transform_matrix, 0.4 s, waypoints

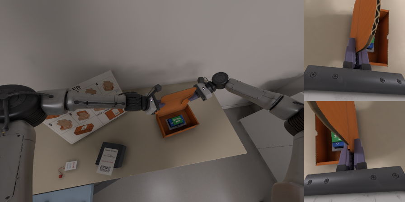R 501 -287 163, -14 80 -59, 99 17 0, 5. L 472 -100 192, 13 -80 -58, -99 -16 0, 3. Base. Head -9 60. Camera 226 -10 678, 49 -8 -87, -16 -99 0
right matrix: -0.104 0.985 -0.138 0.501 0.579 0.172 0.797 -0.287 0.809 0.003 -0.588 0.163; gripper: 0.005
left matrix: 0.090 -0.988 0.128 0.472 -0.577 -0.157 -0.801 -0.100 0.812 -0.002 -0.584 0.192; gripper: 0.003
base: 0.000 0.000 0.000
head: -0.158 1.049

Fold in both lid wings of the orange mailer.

right matrix: -0.098 0.986 -0.131 0.502 0.580 0.164 0.798 -0.287 0.809 0.002 -0.588 0.163; gripper: 0.001
left matrix: 0.097 -0.988 0.123 0.471 -0.578 -0.157 -0.800 -0.100 0.810 0.006 -0.587 0.192; gripper: 0.016
